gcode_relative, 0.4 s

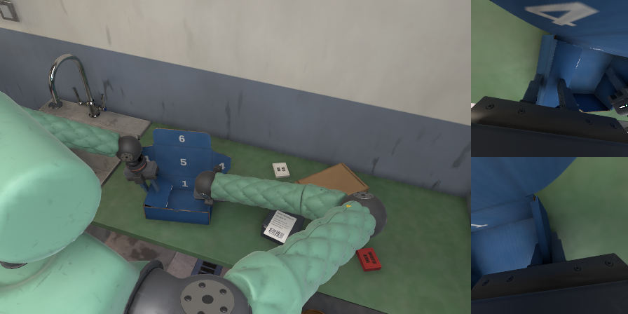R 721 -40 23, 42 7 -91, 18 -98 1, 9. L 660 175 82, 9 -24 -97, 17 -95 25, 32. Base. Camera -113 -320 1111, 70 17 -70, 27 -96 4

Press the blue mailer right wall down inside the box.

T1 G91 G1 X0.9 Y-1.6 Z-0.9 A0.0 B0.0 C0.0 S6.8
T2 G91 G1 X11.6 Y-2.6 Z-35.4 A13.6 B-10.1 C0.7 S38.2
M100 (base) -0.2 0.3 0.2
